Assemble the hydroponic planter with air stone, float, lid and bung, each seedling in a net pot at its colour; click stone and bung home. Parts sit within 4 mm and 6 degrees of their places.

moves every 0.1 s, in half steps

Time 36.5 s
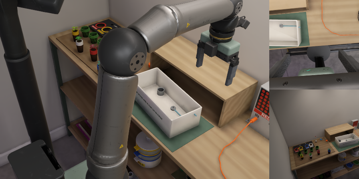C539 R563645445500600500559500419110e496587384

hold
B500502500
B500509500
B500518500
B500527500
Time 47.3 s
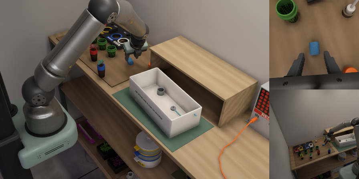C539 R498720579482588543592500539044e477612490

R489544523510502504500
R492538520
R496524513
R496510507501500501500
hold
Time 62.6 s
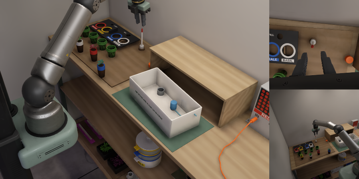C539 R511690616512599511573499431030e456624533

R502504507503500500500
hold
hold
hold
R501508501
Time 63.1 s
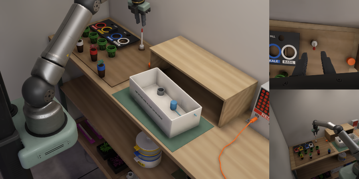C539 R511691617512598513573500431030e457625533

R504518504
R506534505
R506544505
R506546505
R506540505
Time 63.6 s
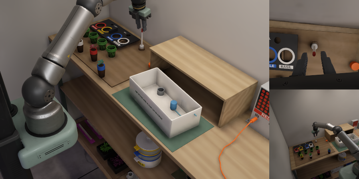C539 R512700619512599513573500431030e458629535

R504528504
R503518503
R501508501
hold
R500500500500500500477
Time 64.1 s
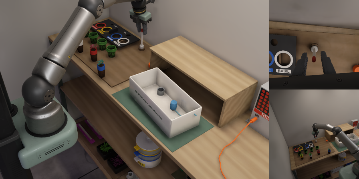C539 R513705619512598513573500431030e459631536

hold
hold
hold
R500498500
R500486500500500500497
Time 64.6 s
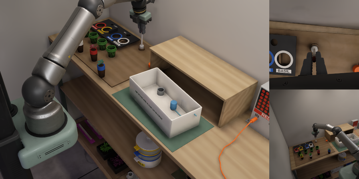C539 R513704619512599513573500431008e459631536

R497472497500500500505
R492456482
R486446462
R479446437
R476454417
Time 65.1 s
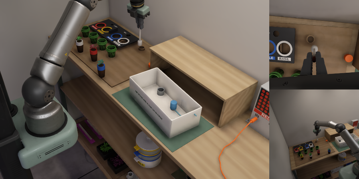C539 R509692609512598513573500431008e455619528

R475460406
R478468403
R484472400
R489476400
R495478400
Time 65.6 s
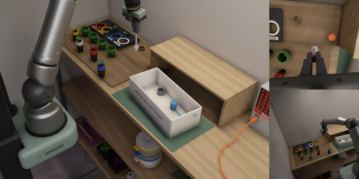C539 R505683581512598513573500431008e446600507

R499480398
R505480398
R511482398
R520484399
R529486401
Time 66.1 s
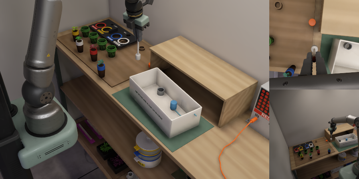C539 R508678553512598513573500431008e438591489

R538488407
R546490409
R558492414
R565494421
R570500437
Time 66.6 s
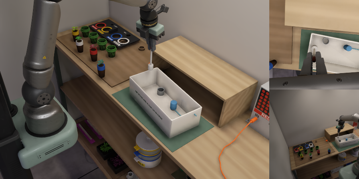C539 R521676531512598513573501431008e439590482

R569504449
R551510468
R531512485
R513506495
R504502498
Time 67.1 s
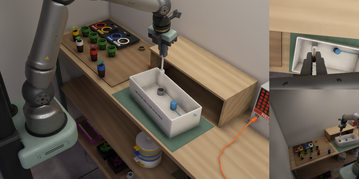C539 R533678523512599513573500431008e446592483

hold
hold
R500510503
R500524503
R500542503
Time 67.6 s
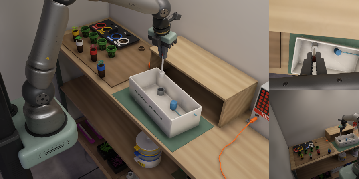C539 R533682524512598513573500431008e447592484

R499554501499500499500
R500560500
R500560500
R500552500
R500542500
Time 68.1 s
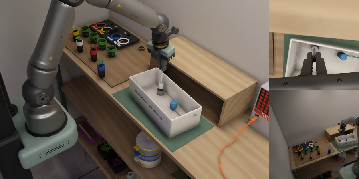C539 R533696524512599512573499431008e452595487

R500534500
R500530500e510506512
R500526500e508506512
R500522500
hold
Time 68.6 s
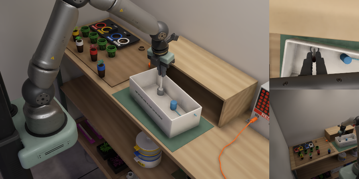C539 R533705524512599512573499431008e455597489

R499504501500500500518
hold
R500500500
hold
R500496500
R500486500
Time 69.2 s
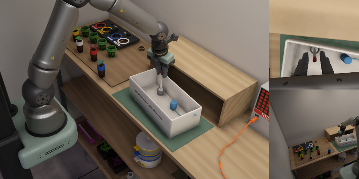C539 R533704524512599512573499431026e455597489

R500474500500500500511
R497456503
R492444509501500499500
R473450529503502497500
R455466551503502497500
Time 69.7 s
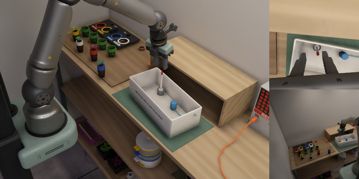C539 R530693527514598513572499431037e448594487

R442482569503502497500
R436494577506504497500
R436502583506504497500
R439508586504502496500
R441510587504502496500
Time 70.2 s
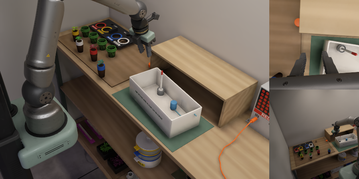C539 R513691548518597516570499429037e440591490

R442510586504504496500
R446512587504504496500
R447514590506502497500
R449516590506502497500
R451514591504502496500
